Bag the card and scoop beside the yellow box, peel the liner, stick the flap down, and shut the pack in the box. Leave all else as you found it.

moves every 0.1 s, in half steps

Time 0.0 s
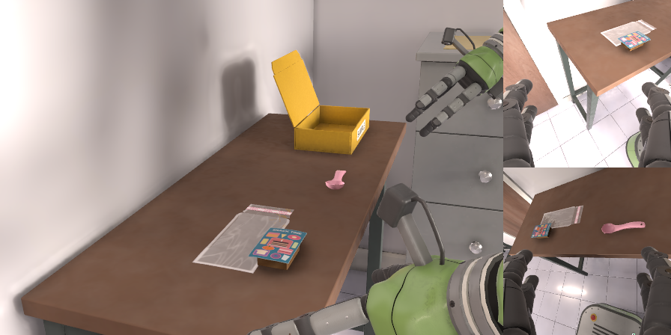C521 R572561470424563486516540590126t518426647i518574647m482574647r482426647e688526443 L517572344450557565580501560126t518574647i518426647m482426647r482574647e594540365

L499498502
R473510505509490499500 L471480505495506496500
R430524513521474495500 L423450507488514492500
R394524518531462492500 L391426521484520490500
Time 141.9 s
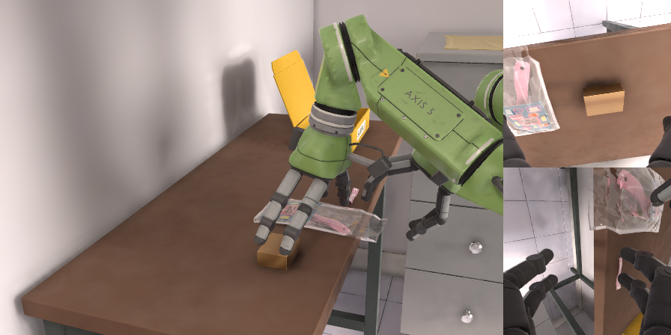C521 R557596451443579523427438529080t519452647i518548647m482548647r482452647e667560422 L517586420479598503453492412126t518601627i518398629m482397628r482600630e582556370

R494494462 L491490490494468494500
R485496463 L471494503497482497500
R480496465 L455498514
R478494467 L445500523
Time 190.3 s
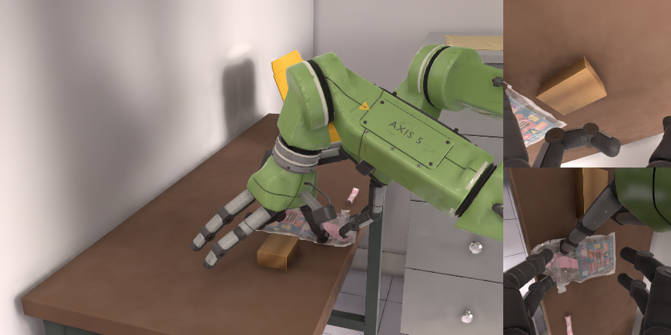C521 R526584434443579523427439529080t519452647i518548647m482548647r482452647e637551421 L502593419471593521420488441126t518601627i518399631m482522598r482600630e580558364

R499498502
hold
Rr500501500
hold
R497502501
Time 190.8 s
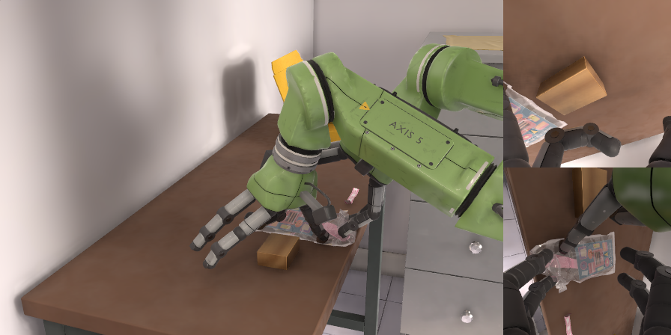C521 R526584434443579523427438529081t519452647i518548647m482548647r482452647e637551421 L502593419471593521420488441126t518601627i518399631m482522598r482600630e580558364

R495506502
R497508503
R499508502
R503506503t499501499
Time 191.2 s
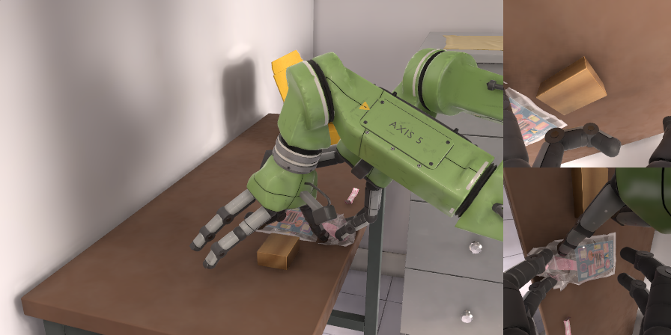C521 R525585434443579523427438529080t519452647i518548647m482548647r482452647e636552421 L502593419471593521420488441126t518601627i518399631m482522598r482600630e580558364

R504504506
R506500508
R507500511
R507500511
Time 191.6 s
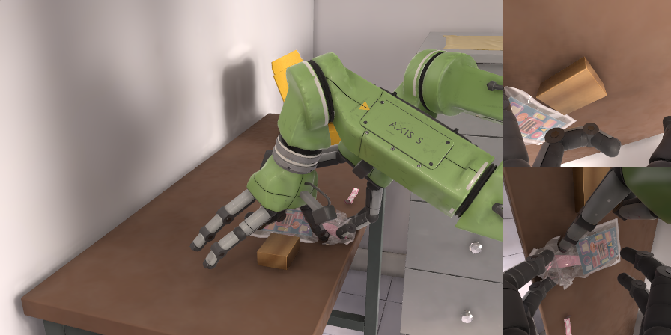C521 R525586436443579523427438529079t518453646i518548647m482548647r482452647e637552421 L502593419471593521420488441126t518601627i518399630m482522598r482600630e580558364

R507498511
R507498511t500499501
R505498510
R504498508t500499501
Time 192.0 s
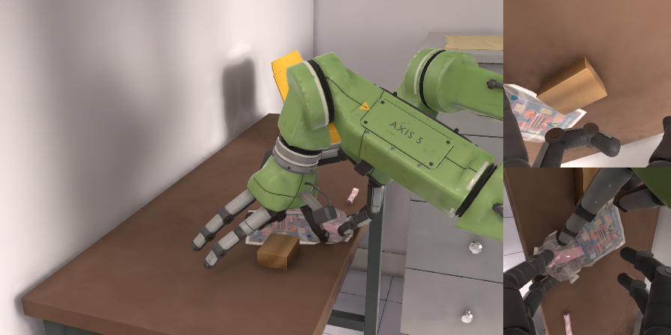C521 R526585438443579523427438529079t518453647i518548647m482548647r482452647e638552422 L502593419471593521420488441126t518601627i518399630m482522598r482600630e581558364

Rt501499500
R502500501t501499500
hold
Rt500499500
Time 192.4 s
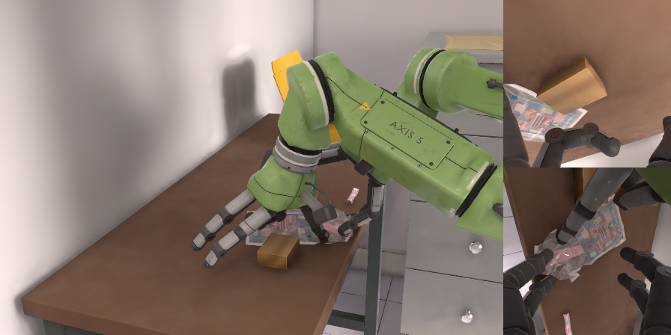C521 R526585438443579523427438529080t519452647i518548647m482548647r482452647e638552422 L502593419470593521420488441126t518601627i518399630m482522598r482600630e581558364

hold
hold
hold
Rt499499500
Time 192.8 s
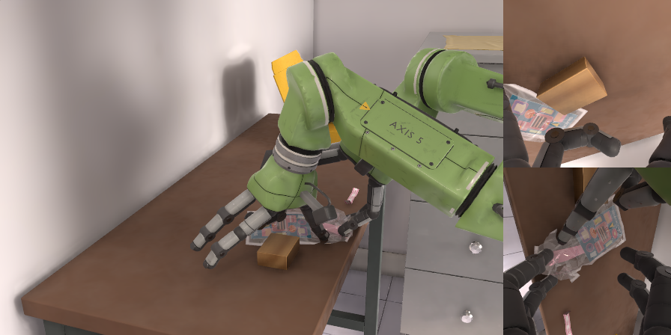C521 R526586438443579523427439529080t519452647i518548647m482548647r482452647e638552422 L502593419471593521420488441126t518601627i518399630m482522598r482600630e581558364

hold
hold
Rt500499500
hold
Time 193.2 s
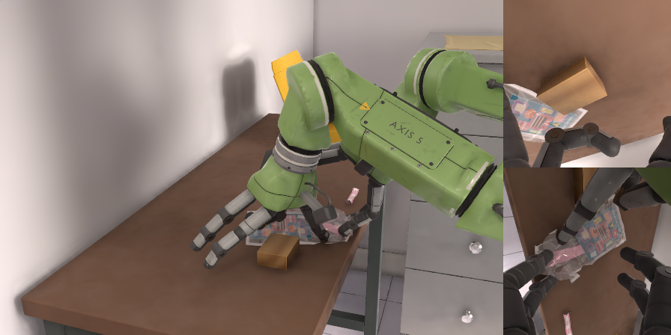C521 R526586438443579523427439529080t518452647i518548647m482548647r482452647e638552422 L502593419471593521420488441126t518601627i518399630m482522598r482600630e581558364

hold
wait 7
Rt501499500
hold
hold
